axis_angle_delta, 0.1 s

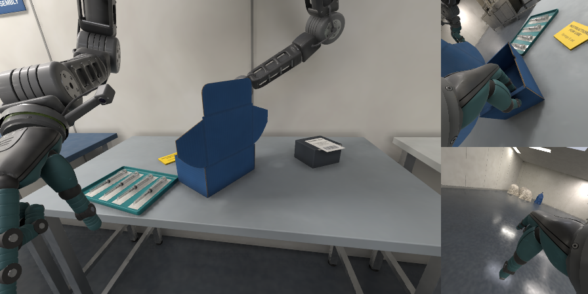R 480 -278 202, 32 25 -92, 94 -18 28, 72, tips 15 -12 123, 16 105 124, 6 43 74, -10 40 67. L -44 51 81, 11 7 -99, -60 80 -1, 0, tips 16 -35 124, 19 -53 126, 6 -44 71, -10 -40 63. Base. Camera 672 -141 366, -91 19 -37, 23 97 -6

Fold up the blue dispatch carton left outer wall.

right position: 0.0 0.0 0.0; gripper: 7.2; thumb: 0.0 0.0 0.0; index: 0.1 0.0 0.0; middle: 0.0 0.0 0.0; ring: 0.0 0.0 0.0
left position: 1.3 2.1 0.0; rotation: 0.00 0.00 -1.00 7.5; gripper: 0.0; thumb: 0.1 -2.2 -0.7; index: 0.1 2.3 -0.9; middle: 0.0 0.0 -0.3; ring: 0.0 0.0 -0.3
